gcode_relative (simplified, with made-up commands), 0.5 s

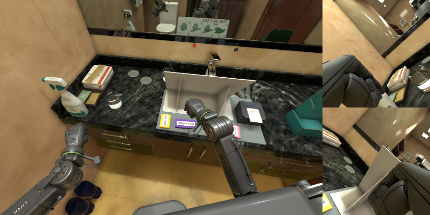R 486 -189 192, 49 8 -87, 85 15 50, 0, tips 18 37 67, 15 39 104, 5 37 62, -9 34 56, -18 32 50. L 466 242 180, 70 2 -71, -71 -3 -70, 0, tips 18 -36 68, 15 -37 103, 5 -37 63, -8 -34 56, -19 -33 50. Base. Head -10 51. Camera 126 -10 684, 62 -11 -78, -17 -98 0

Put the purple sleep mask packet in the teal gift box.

T1 G91 G1 X0.2 Y-0.2 Z-0.1
T2 G91 G1 X0.1 Y-0.2 Z0.0
M100 (base) -11.6 58.7 3.0
